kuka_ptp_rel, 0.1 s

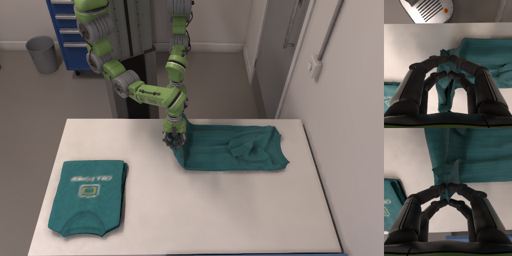R joints -15 -1 65 53 111 159 68, 519 -81 165, 0 0 -100, 54 84 0, 0, tips 18 -9 144, 18 7 144, -18 7 143, -18 -8 143. L joints -32 -45 91 70 111 158 21, 350 27 166, 0 0 -100, 54 84 0, 0, tips 19 9 145, 18 -5 143, -18 -8 144, -18 8 143. Torso joints 737. Base. Camera 1350 -548 1336, -55 37 -75, 53 85 3

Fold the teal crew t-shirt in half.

R: PTP_REL {A1 -0.15, A2 0.54, A3 -0.48, A4 -0.21, A5 0.06, A6 -0.14, A7 0.25}
L: PTP_REL {A1 0.41, A2 0.13, A3 -0.12, A4 -0.07, A5 0.23, A6 -0.11, A7 -0.24}
SET_base({forward 3.6, left 5.7, turn_left 0.00})
